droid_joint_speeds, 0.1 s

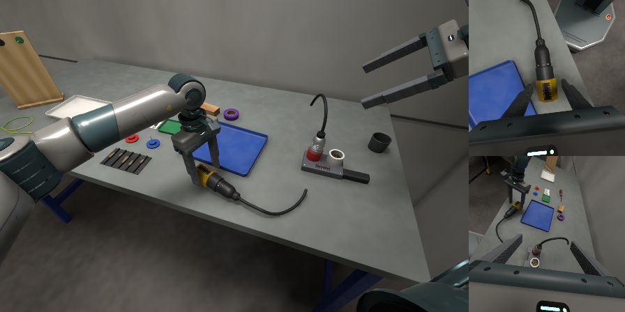R joints -3 75 42 110 -72 86 -36, 497 -511 1128, 57 49 -66, 76 -62 19, 128. L joints 80 3 -81 81 -95 94 109, 583 -106 872, -10 -6 -99, -53 85 0, 77. Torso joints 658. Camera 131 -32 1386, 67 -24 -70, -35 -94 0

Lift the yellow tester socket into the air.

[0.00, 0.00, 0.00, 0.00, 0.00, 0.00, 0.00, 0.00, -0.07, 0.00, -0.05, 0.00, -0.07, -0.07, 0.00, 0.40, 0.000]
